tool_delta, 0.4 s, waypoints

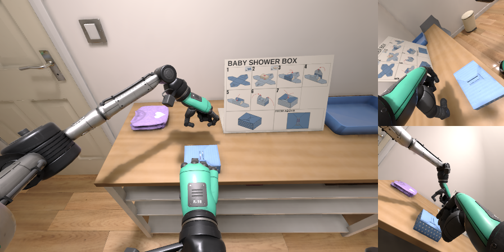R -11 348 211, 0 74 68, 0 -68 74, 0, tips 21 44 80, 17 48 125, 6 43 74, -10 40 66, -22 39 60. L 26 371 412, 1 100 0, -100 1 1, 29, tips 16 -17 107, 16 -77 108, 6 -44 74, -10 -40 66, -21 -39 60. Base. Camera 470, -3 66 75, 100 4 0

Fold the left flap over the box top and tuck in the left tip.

done
